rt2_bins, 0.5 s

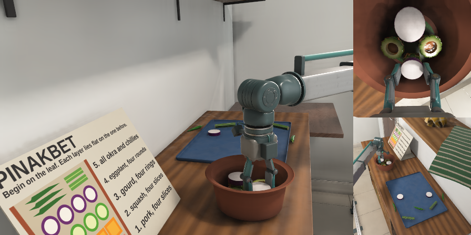R 812 -479 72, 0 0 -100, -79 62 0, 52. Base. Camera 1489 -303 447, -84 -48 -26, -48 87 -8

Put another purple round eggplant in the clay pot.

0 128 128 127 128 128 128 99 128 128 128
